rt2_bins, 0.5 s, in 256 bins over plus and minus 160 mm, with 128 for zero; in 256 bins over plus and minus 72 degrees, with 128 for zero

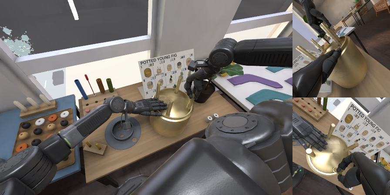R 219 -454 270, -37 14 -92, 88 -26 -39, 8, tips 10 38 123, 23 53 123, 6 68 125, -10 43 56, -22 42 51. L 325 -285 126, -8 -28 -96, 28 91 -29, 30, tips 56 -104 74, 27 -144 96, 5 -154 101, -17 -146 97, -42 -127 79. Base. Head -38 48. Camera 61 -50 688, 51 -41 -75, -62 -79 1

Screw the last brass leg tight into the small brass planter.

0 129 128 128 128 128 128 255 122 113 137 129 131 130 129 138 133 128 128 128 128 128 128 129 128 128 128 128 128 213 127 128 128 128 128 128 128 128 128 127 128 128 130 132 135 128 128 128 128 128
